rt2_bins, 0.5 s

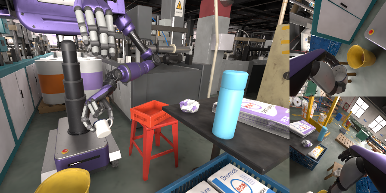R 650 129 983, 0 0 -100, 100 0 0, 168, tips 26 -18 216, 37 182 218, 7 183 219, -22 184 213, -49 181 180. L 529 112 561, 56 6 -82, -12 99 -1, 73, tips 27 -30 218, 42 -129 219, 11 -129 219, -18 -75 98, -39 -73 89. Camera 1311 -7 993, -84 44 -31, 45 89 2

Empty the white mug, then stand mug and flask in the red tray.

0 128 128 128 128 128 128 0 128 128 128 128 128 128 128 128 128 128 128 128 128 128 128 93 212 163 121 177 121 167 128 128 128 128 128 128 128 128 128 128 128 128 128 128 128
